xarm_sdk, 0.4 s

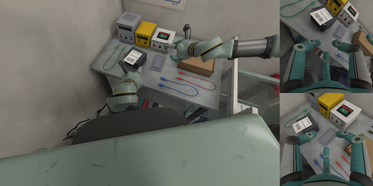R 549 -263 202, 76 25 -60, -7 -89 -45, 60, tips 0 -39 147, 33 18 147, -33 19 147. L 447 -49 156, 77 -25 -58, 33 -63 71, 36, tips 0 26 147, 23 -13 147, -23 -13 147. Base. Head -10 62. Camera 81 -9 649, 46 -8 -89, -17 -99 0
right.set_servo_cartesian([548.5, -263.3, 202.4, -143.1, -41.1, -30.6])
right.set_gripper_position(360)
right.move_thumb(0.0, -38.5, 146.9)
right.move_index(32.8, 18.5, 146.5)
right.move_middle(-33.2, 19.0, 146.6)
left.set_servo_cartesian([446.9, -49.1, 156.0, 129.5, -23.6, 53.6])
left.set_gripper_position(217)
left.move_thumb(0.0, 26.0, 146.7)
left.move_index(22.8, -13.2, 146.8)
left.move_middle(-22.6, -13.1, 146.5)
base.move(0.0, 0.0, 0.0)
head.move(-9.6, 62.4)

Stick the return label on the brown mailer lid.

right.set_servo_cartesian([551.8, -266.0, 200.0, -143.0, -40.9, -30.6])
right.set_gripper_position(362)
right.move_thumb(0.0, -38.8, 147.2)
right.move_index(33.1, 18.5, 146.6)
right.move_middle(-32.7, 19.3, 146.2)
left.set_servo_cartesian([450.1, -51.4, 154.5, 129.8, -23.7, 53.6])
left.move_thumb(0.0, 25.4, 146.7)
left.move_index(22.3, -13.0, 146.8)
left.move_middle(-22.8, -13.1, 146.5)
base.move(1.1, -0.4, -0.1)
